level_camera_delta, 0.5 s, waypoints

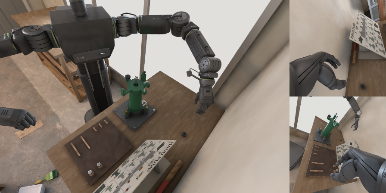R -412 510 255, 0 100 -1, 98 0 21, 13, tips 13 21 105, 13 58 105, 5 36 62, -9 34 56, -18 32 50. L 293 528 387, -1 100 0, -1 0 100, 41, tips 12 -12 104, 20 -66 105, 5 -66 106, -9 -34 56, -18 -33 50. Base. Camera 839, 6 77 64, 100 -7 0

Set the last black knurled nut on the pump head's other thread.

R500500500500500500499t500500500i500500500m500500500r500500500l500500500 L520697496500430499501t500500500i500500500m500499499r500500500l500500500 B500500500
